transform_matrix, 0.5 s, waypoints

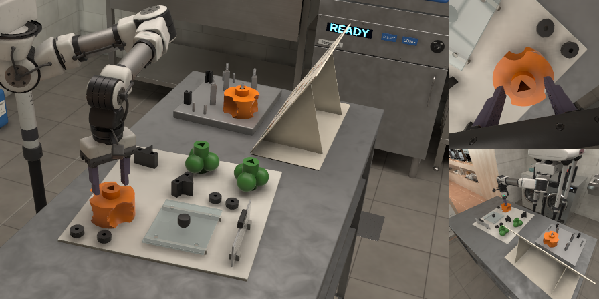R 608 -197 974, 0 0 -100, -54 -84 0, 60. Base. Camera 1216 -1181 1760, -28 81 -52, 93 36 5
matrix: 0.840 -0.543 -0.005 0.608 -0.543 -0.840 0.001 -0.197 -0.005 0.002 -1.000 0.974; gripper: 0.060
base: 0.000 0.000 0.000

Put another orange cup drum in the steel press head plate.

matrix: 0.840 -0.543 -0.004 0.609 -0.543 -0.840 0.000 -0.197 -0.003 0.002 -1.000 0.957; gripper: 0.020
